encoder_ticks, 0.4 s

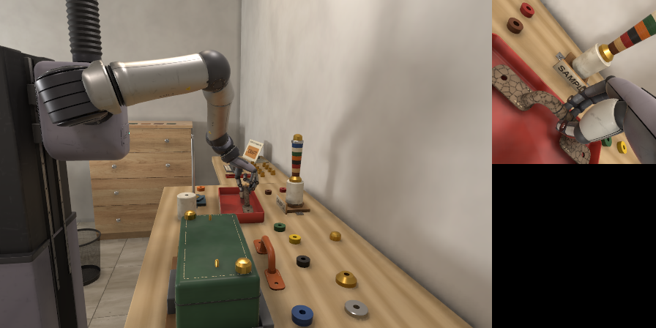R joints 107 -13 52 89 69 61 -61, 460 164 873, 0 0 -100, 100 -9 0, 11, tips 12 27 104, 19 50 105, 5 50 105, -9 36 47. Torso joints 793. Base. Camera 292 -783 1168, 17 96 -21, 99 -17 2
3267,1896,2642,3065,2835,2748,1352,11,12,27,104,19,50,105,5,50,105,-9,36,47,793,0,0,2048

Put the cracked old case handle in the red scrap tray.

3227,1893,2626,3047,2799,2743,1365,0,14,41,100,19,43,103,5,44,102,-9,36,47,793,0,0,2048
